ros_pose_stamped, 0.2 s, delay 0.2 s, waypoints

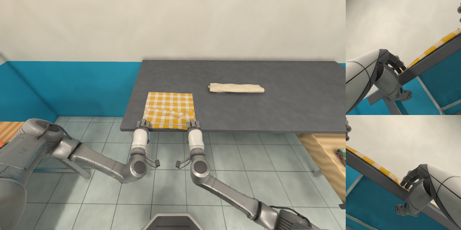R 559 -90 786, 77 0 -64, 64 1 77, 54, tips 13 17 134, 25 86 135, 7 88 135, -11 85 132. L 563 136 785, 77 1 -63, -63 0 -77, 58, tips 13 -14 134, 25 -88 135, 6 -89 135, -11 -85 132. Base. Head 0 48. Camera 133 0 1388, 67 0 -74, 0 -100 0
right_pose: {position: {x: 0.5594, y: -0.0897, z: 0.7860}, orientation: {x: 0.636, y: 0.642, z: 0.302, w: 0.302}}
right_gripper: {position: 0.0540}
right_thumb: {thumb_x: 0.0131, thumb_y: 0.0167, thumb_z: 0.1336}
right_index: {index_x: 0.0252, index_y: 0.0863, index_z: 0.1349}
right_middle: {middle_x: 0.0068, middle_y: 0.0876, middle_z: 0.1350}
right_ring: {ring_x: -0.0113, ring_y: 0.0854, ring_z: 0.1316}
left_pose: {position: {x: 0.5633, y: 0.1363, z: 0.7849}, orientation: {x: -0.642, y: 0.637, z: -0.299, w: 0.305}}
left_gripper: {position: 0.0583}
left_thumb: {thumb_x: 0.0126, thumb_y: -0.0140, thumb_z: 0.1340}
left_index: {index_x: 0.0251, index_y: -0.0881, index_z: 0.1353}
left_middle: {middle_x: 0.0062, middle_y: -0.0889, middle_z: 0.1353}
left_ring: {ring_x: -0.0111, ring_y: -0.0855, ring_z: 0.1316}
base: {forward: 0.0000, left: 0.0000, turn_left: 0.000}
head: {pan: -0.001, tilt: 0.837}

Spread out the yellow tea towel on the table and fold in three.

right_pose: {position: {x: 0.5550, y: -0.0902, z: 0.7877}, orientation: {x: 0.625, y: 0.631, z: 0.325, w: 0.325}}
right_gripper: {position: 0.0426}
right_thumb: {thumb_x: 0.0134, thumb_y: 0.0218, thumb_z: 0.1336}
right_index: {index_x: 0.0252, index_y: 0.0791, index_z: 0.1349}
right_middle: {middle_x: 0.0068, middle_y: 0.0801, middle_z: 0.1351}
right_ring: {ring_x: -0.0112, ring_y: 0.0777, ring_z: 0.1317}
left_pose: {position: {x: 0.5591, y: 0.1359, z: 0.7875}, orientation: {x: -0.630, y: 0.625, z: -0.322, w: 0.329}}
left_gripper: {position: 0.0442}
left_thumb: {thumb_x: 0.0140, thumb_y: -0.0215, thumb_z: 0.1340}
left_index: {index_x: 0.0251, index_y: -0.0807, index_z: 0.1354}
left_middle: {middle_x: 0.0062, middle_y: -0.0806, middle_z: 0.1353}
left_ring: {ring_x: -0.0111, ring_y: -0.0772, ring_z: 0.1316}
base: {forward: -0.0003, left: 0.0000, turn_left: 0.000}
head: {pan: -0.005, tilt: 0.827}
